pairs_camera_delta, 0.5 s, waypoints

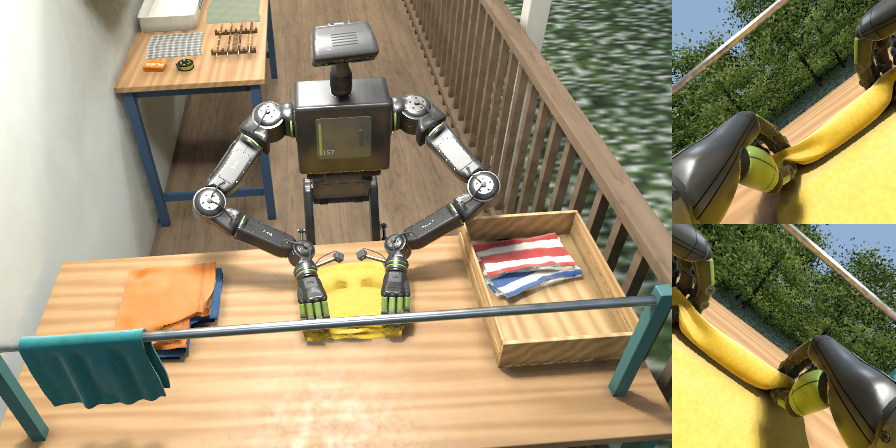R -33 276 1636, 17 98 3, 15 1 -99, 11, tips 16 34 124, 21 60 126, 4 59 126, -13 56 123, -30 58 111. L 138 264 1640, -7 100 3, 11 -3 99, 13, tips 16 -34 124, 21 -61 125, 4 -62 125, -13 -59 123, -29 -61 110. Base. Camera 2119, -3 -75 -66

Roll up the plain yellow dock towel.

R: position x=-1 y=-5 z=+5 rotation rx=+12.7 ry=-1.5 rz=-0.4 grip=+41 thumb thumb_x=-1 thumb_y=-22 thumb_z=+0 index index_x=+0 index_y=+19 index_z=-1 middle middle_x=+0 middle_y=+20 middle_z=-1 ring ring_x=+1 ring_y=+22 ring_z=-1 little little_x=+2 little_y=+23 little_z=-1 | L: position x=+0 y=-5 z=+5 rotation rx=+13.2 ry=+0.0 rz=+1.0 grip=+37 thumb thumb_x=-1 thumb_y=+20 thumb_z=+1 index index_x=+0 index_y=-19 index_z=+0 middle middle_x=+0 middle_y=-16 middle_z=+0 ring ring_x=+1 ring_y=-20 ring_z=-1 little little_x=+1 little_y=-20 little_z=-1 | base forward=+0 left=+0 turn_left=+0.0
